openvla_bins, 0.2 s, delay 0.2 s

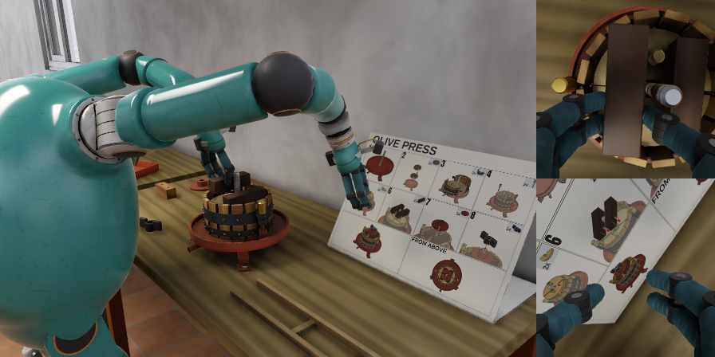R 222 42 1063, 41 82 41, -26 53 -80, 37, tips 0 -28 145, 12 26 147, -12 27 147. L -117 0 1195, 23 86 46, 62 24 -75, 27, tips 0 21 145, 12 -23 146, -12 -23 146. Base. Camera 1338, -3 -95 -30

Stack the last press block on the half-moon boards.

128 128 128 128 128 128 75 128 128 128 128 128 128 128 128 128 129 135 129 128 128 128 24 128 128 128 128 128 128 128 128 128 128 128 128
